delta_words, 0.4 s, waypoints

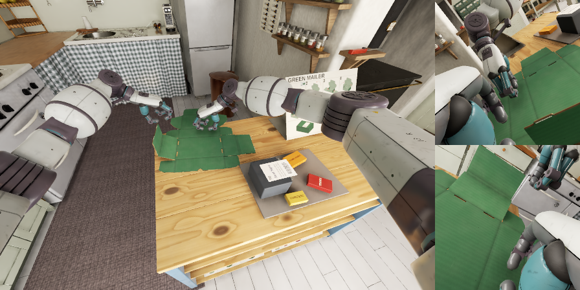R -63 550 661, -11 99 -1, -99 -11 -2, 8, tips 25 38 133, 26 79 135, 9 54 93. L -267 473 635, 23 97 4, -95 24 -21, 14, tips 24 -34 133, 26 -82 135, 9 -54 92. Base. Head -13 45. Camera 571, 0 71 70, 100 0 0

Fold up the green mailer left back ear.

R right 0 open 1t500500501i499500500m500500501 L left 4 down 52 away 7 tipaway 1 ccw 1 tipleft 1t500500500i499500500m500500500 B500500500
